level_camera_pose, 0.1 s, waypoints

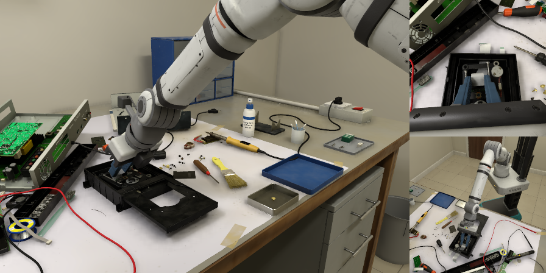R -196 326 691, -50 76 41, 64 0 77, 23. Camera 363, 0 33 94, 100 -1 0
R451582423450576541564500577023

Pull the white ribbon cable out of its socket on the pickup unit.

R450581423451577541564500577013
